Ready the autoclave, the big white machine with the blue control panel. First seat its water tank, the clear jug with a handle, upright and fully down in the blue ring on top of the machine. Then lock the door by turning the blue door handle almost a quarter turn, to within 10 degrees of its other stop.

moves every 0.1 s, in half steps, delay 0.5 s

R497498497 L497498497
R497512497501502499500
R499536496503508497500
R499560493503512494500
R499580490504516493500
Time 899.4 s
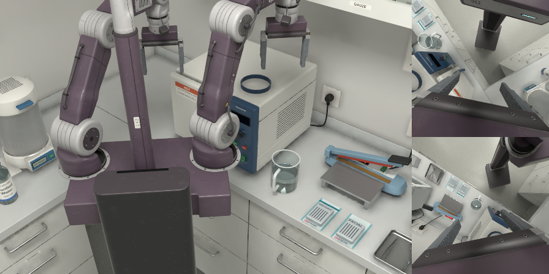C538 R554684572500600500400500496110e512624525 L460699596500600500400500496110e426633541

R499592490506518492500
R500596489507518490500
R499598490509518492500
R499600490509520492500
R500600492507520490500
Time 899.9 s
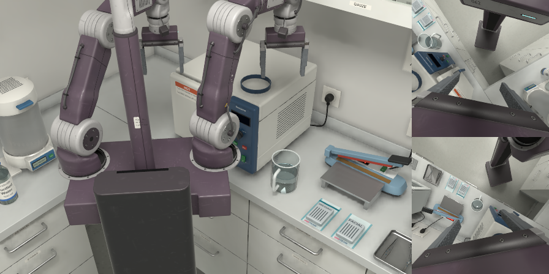C538 R554694571502600501400502503110e510623523 L460699596500600500400500496110e426633542

R502600493509518492500
R502600493510518493500
R502600493511518495500
R500600494513518496500
R500602497514518498500
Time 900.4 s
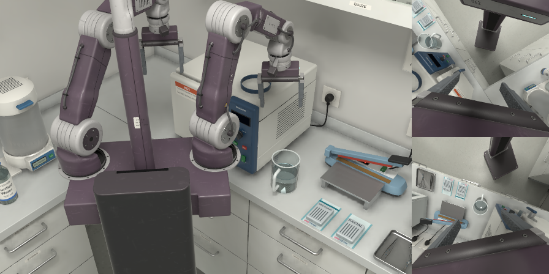C538 R555721569510599506403509521110e510623523 L460699596500600500400500496110e426633542

R501602499516518499500
R503600500516518502500
R501596501516516502500
R504588504517514501500
R503572506516512502500
